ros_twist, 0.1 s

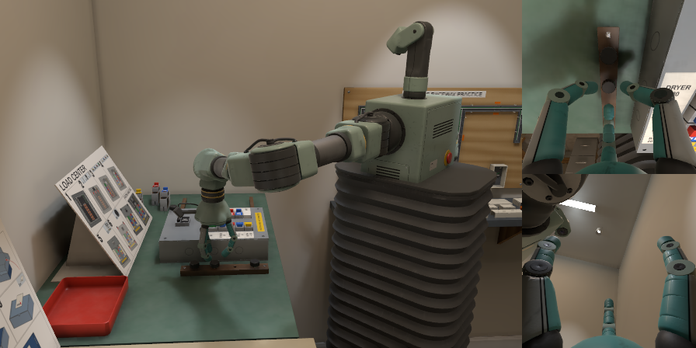R 206 -202 345, -1 15 99, 90 -43 7, 142, tips 0 -82 147, 71 41 147, -71 41 147. L 314 513 62, 0 0 -100, 97 -26 0, 38, tips 0 27 147, 23 -14 147, -24 -14 147. Base. Camera -494 1253 604, 63 -72 -29, -75 -66 1

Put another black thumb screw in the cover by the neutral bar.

right_twist: {linear: {x: 0.000, y: 0.000, z: 0.000}, angular: {x: 0.00, y: 0.00, z: 0.00}}
right_gripper: {position: 0.142}
right_thumb: {thumb_x: 0.000, thumb_y: 0.000, thumb_z: 0.000}
right_index: {index_x: 0.000, index_y: 0.000, index_z: 0.000}
right_middle: {middle_x: 0.000, middle_y: 0.000, middle_z: 0.000}
left_twist: {linear: {x: 0.000, y: 0.000, z: 0.000}, angular: {x: -0.01, y: 0.03, z: 0.02}}
left_gripper: {position: 0.038}
left_thumb: {thumb_x: 0.000, thumb_y: 0.000, thumb_z: 0.000}
left_index: {index_x: 0.000, index_y: 0.000, index_z: 0.000}
left_middle: {middle_x: 0.000, middle_y: 0.000, middle_z: 0.000}
cmd_vel: {linear: {x: 0.000, y: 0.000}, angular: {z: 0.00}}
